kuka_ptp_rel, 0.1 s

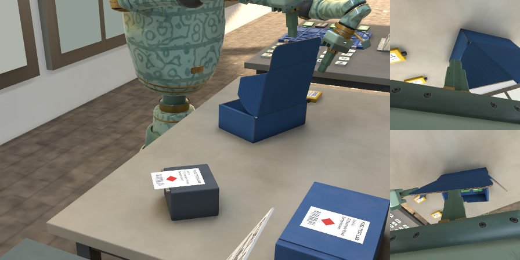R joints 100 -3 -55 38 124 -135 90, 605 -17 338, -1 20 -98, 1 -98 -20, 0. L joints 82 30 -65 61 139 -129 80, 558 208 183, -26 -31 -92, 9 -95 29, 0. Torso joints 329. Base. Camera 1435 -1025 589, -72 57 -40, 62 78 0

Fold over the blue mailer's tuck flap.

R: PTP_REL {A1 0.17, A2 -0.45, A3 0.01, A4 -0.69, A5 -0.30, A6 0.16, A7 -0.32}
R: GRIP(0.3)
L: PTP_REL {A1 -0.07, A2 0.09, A3 0.09, A4 -0.16, A5 0.01, A6 -0.04, A7 -0.25}
